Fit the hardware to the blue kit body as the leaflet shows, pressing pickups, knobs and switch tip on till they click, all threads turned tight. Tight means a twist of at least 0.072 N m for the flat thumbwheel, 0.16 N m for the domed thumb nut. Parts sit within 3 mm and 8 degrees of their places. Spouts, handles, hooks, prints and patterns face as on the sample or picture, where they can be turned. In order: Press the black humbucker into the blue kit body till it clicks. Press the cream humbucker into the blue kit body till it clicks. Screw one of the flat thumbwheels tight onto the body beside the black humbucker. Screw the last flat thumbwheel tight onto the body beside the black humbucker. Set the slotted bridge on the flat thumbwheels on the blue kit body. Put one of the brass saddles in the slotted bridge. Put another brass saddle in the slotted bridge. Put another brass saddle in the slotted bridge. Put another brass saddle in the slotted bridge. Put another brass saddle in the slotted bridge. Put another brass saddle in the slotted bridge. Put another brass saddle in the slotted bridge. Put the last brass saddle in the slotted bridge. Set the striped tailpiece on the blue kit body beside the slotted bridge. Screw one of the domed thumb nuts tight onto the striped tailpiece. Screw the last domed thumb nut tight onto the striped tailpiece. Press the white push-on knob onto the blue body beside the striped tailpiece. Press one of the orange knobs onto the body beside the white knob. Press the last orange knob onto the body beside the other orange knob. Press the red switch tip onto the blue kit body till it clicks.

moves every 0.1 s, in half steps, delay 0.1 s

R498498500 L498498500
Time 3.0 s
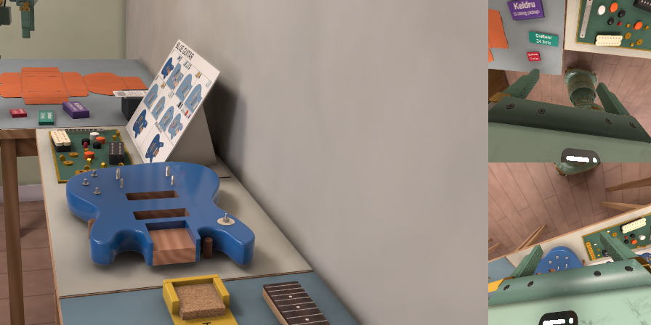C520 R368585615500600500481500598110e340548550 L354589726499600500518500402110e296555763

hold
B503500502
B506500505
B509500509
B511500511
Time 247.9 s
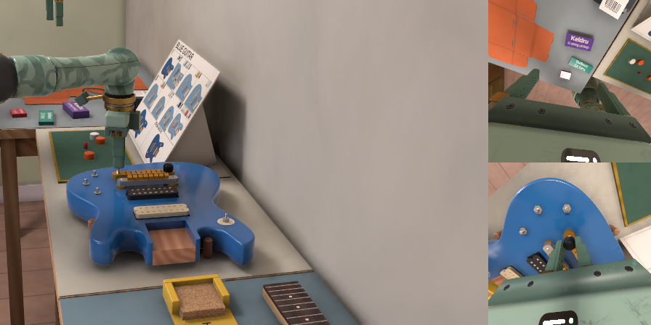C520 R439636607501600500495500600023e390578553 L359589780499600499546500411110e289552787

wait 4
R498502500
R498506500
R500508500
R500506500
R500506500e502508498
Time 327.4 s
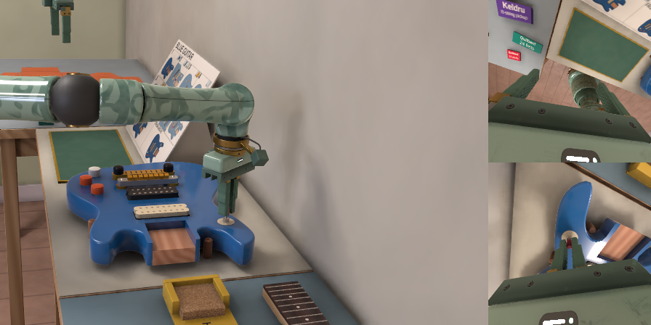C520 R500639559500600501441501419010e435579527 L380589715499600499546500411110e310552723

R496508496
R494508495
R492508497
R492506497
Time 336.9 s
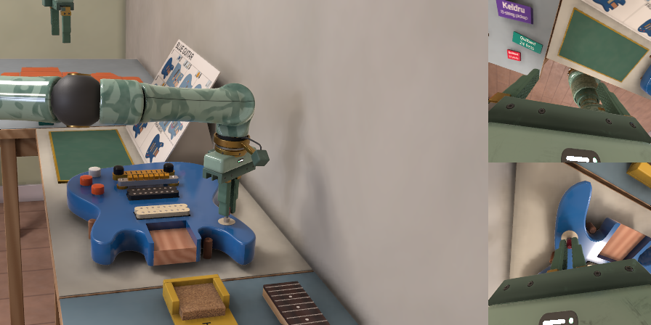C520 R500640559500600501441501419010e435579527 L380589715499600499546500411110e310552723

hold
R497508494
R494508495
hold
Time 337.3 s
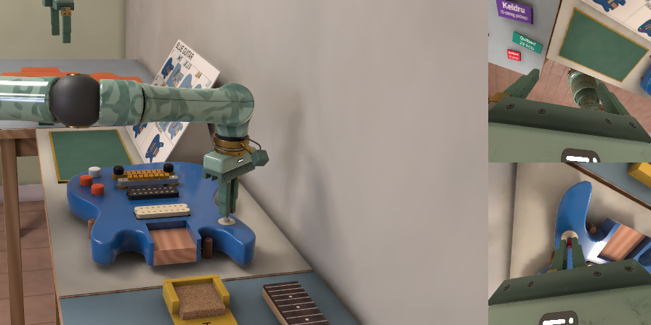C520 R500640559501600502441502419010e435579527 L380589715499600499546500411110e310552723

R493508495
hold
R490508499
hold
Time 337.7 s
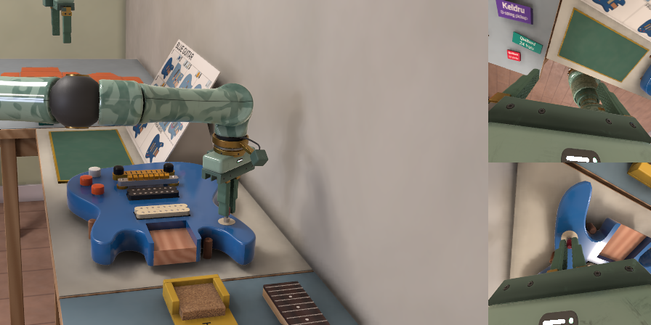C520 R500640559502600502441502419010e434579525 L380589715499600499546500411110e310552723

hold
R494508499
R498498500500500500500
hold
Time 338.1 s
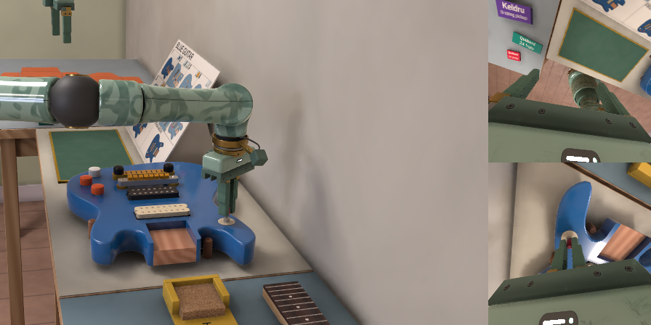C520 R500640559501600501441502419010e434579526 L380589715499600499546500411110e311552722

hold
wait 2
R498494500
R498488500
R498486500500500502500
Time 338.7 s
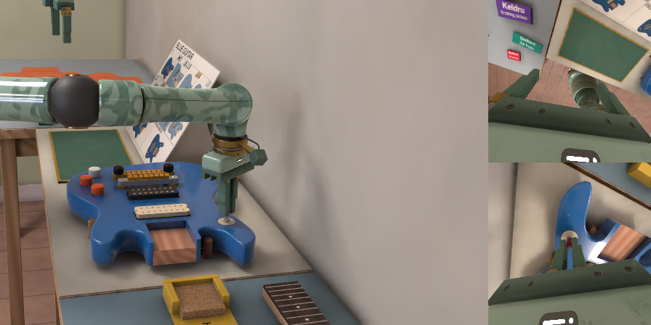C520 R500639559502600501441502419010e434578525 L380589715499600499546500411110e310552722

R498490500500500504500
R498496500
hold
hold
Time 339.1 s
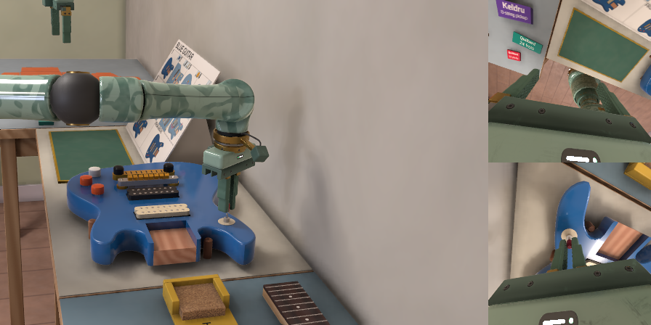C520 R500638559500600501441501419010e434578527 L380589715499600499546500411110e310552722

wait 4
R500502498
R502504498
hold
R500500500
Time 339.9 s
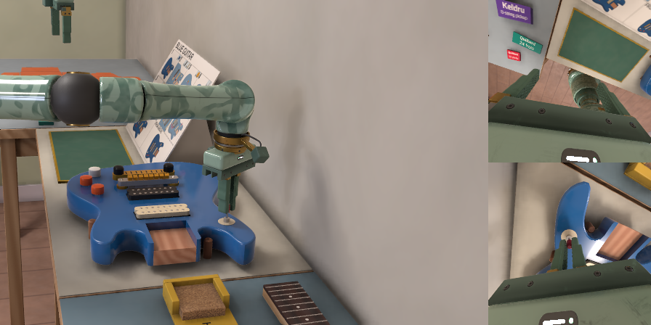C520 R500638559500600501441501419010e435578527 L380589715499600499546500411110e310552722

R498500500
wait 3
R500500500
R500502500
R500504500
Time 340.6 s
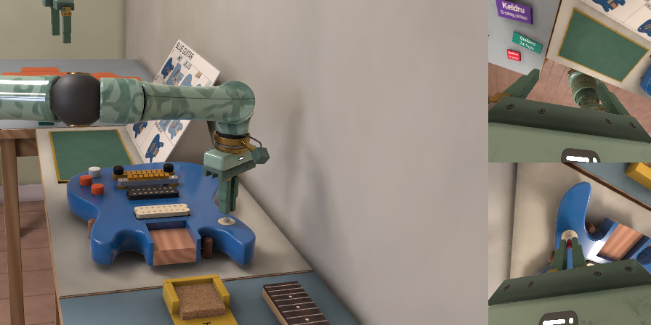C520 R500638559500600501441501419010e435578527 L380589715499600499546500411110e310552722

R498506500
R498506500
R498508500
hold
